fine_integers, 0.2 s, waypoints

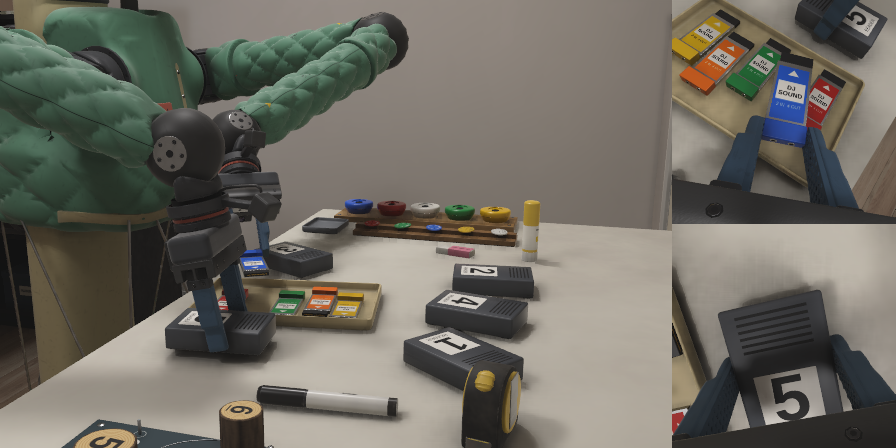R 683 -703 26, 20 4 -98, 20 -98 0, 69. L 604 -505 62, 44 -61 -66, -82 -58 0, 33. Camera 1099 -1408 336, -36 90 -23, 93 37 0
68345,-70334,2606,-30940,-3093,-3215,6935,60427,-50461,6240,22736,-11747,10336,3285

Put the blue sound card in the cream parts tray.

68450,-70328,1943,-30916,-3068,-3172,8435,62122,-50855,6194,21099,-13658,9586,2185
